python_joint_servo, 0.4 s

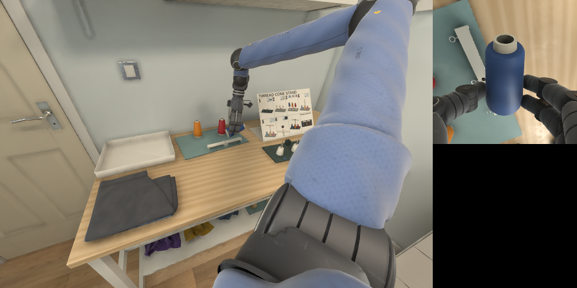R joints 2 121 -17 101 -66 39 -29, 520 -741 911, 0 21 -98, -67 73 16, 45, tips 0 -35 176, 15 31 178, -15 33 178. Torso joints 489. Base. Head -52 33. Camera 108 -78 1325, 52 -65 -55, -78 -62 0
arm.servo_j([0.031, 2.117, -0.304, 1.766, -1.148, 0.683, -0.507])
arm.gripper.move(0.045)
arm.move_thumb(0.000, -0.035, 0.176)
arm.move_index(0.015, 0.031, 0.178)
arm.move_middle(-0.015, 0.033, 0.178)
torso.move(0.489)
base.move(0.000, 0.000, 0.000)
head.move(-0.901, 0.580)

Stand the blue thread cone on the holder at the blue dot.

arm.servo_j([-0.127, 2.304, -0.281, 1.875, -1.244, 0.523, -0.492])
arm.gripper.move(0.030)
arm.move_thumb(0.000, -0.016, 0.171)
arm.move_index(0.015, 0.016, 0.174)
arm.move_middle(-0.015, 0.018, 0.174)
head.move(-0.898, 0.580)
